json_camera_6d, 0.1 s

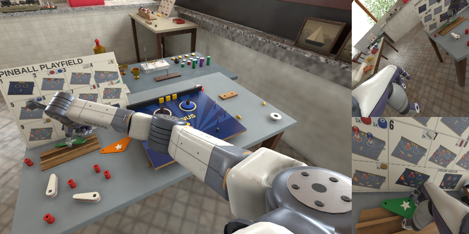R -401 88 689, -27 86 43, 1 -45 89, 37, tips 15 11 124, 15 82 125, 6 44 74, -10 40 66, -21 39 60. L -551 320 131, 0 76 65, 55 54 -64, 46, tips 15 -5 124, 15 -89 125, 6 -44 75, -10 -40 66, -21 -39 60. Base. Head -39 40. Camera 1335, 0 -76 -65
{"right": {"position": [-0.401, 0.088, 0.689], "rotation": [-0.963, -0.245, -0.116, 0.007, -0.450, 0.893], "gripper": 0.037, "thumb": [0.015, 0.011, 0.124], "index": [0.015, 0.082, 0.125], "middle": [0.006, 0.044, 0.074], "ring": [-0.010, 0.040, 0.066], "little": [-0.021, 0.039, 0.060]}, "left": {"position": [-0.551, 0.320, 0.131], "rotation": [0.833, -0.358, 0.422, 0.553, 0.539, -0.635], "gripper": 0.046, "thumb": [0.015, -0.005, 0.124], "index": [0.015, -0.089, 0.125], "middle": [0.006, -0.044, 0.075], "ring": [-0.010, -0.040, 0.066], "little": [-0.021, -0.039, 0.060]}, "base": [0.000, 0.000, 0.000], "head": [-0.689, 0.704]}

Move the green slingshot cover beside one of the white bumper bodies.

{"right": {"position": [-0.401, 0.090, 0.690], "rotation": [-0.963, -0.244, -0.114, 0.006, -0.444, 0.896], "gripper": 0.020, "thumb": [0.015, 0.018, 0.124], "index": [0.015, 0.074, 0.125], "middle": [0.006, 0.044, 0.072], "ring": [-0.010, 0.040, 0.064], "little": [-0.021, 0.039, 0.058]}, "left": {"position": [-0.551, 0.320, 0.131], "rotation": [0.833, -0.358, 0.422, 0.553, 0.539, -0.635], "gripper": 0.045, "thumb": [0.014, -0.005, 0.124], "index": [0.015, -0.089, 0.125], "middle": [0.006, -0.044, 0.074], "ring": [-0.010, -0.041, 0.066], "little": [-0.021, -0.039, 0.060]}, "base": [0.000, 0.000, 0.000], "head": [-0.689, 0.703]}
